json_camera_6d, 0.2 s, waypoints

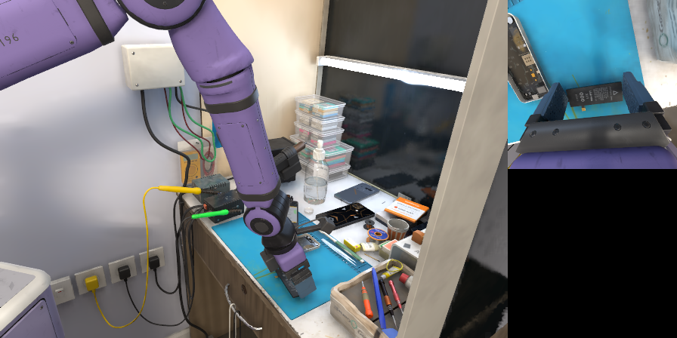R 90 227 749, 35 78 52, 37 39 -84, 87. Camera 544, 2 -91 -42
{"arm": {"position": [0.090, 0.227, 0.749], "rotation": [0.863, -0.482, 0.154, 0.370, 0.392, -0.842], "gripper": 0.087}}

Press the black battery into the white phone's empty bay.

{"arm": {"position": [0.090, 0.209, 0.751], "rotation": [0.816, -0.510, 0.273, 0.495, 0.373, -0.784], "gripper": 0.075}}
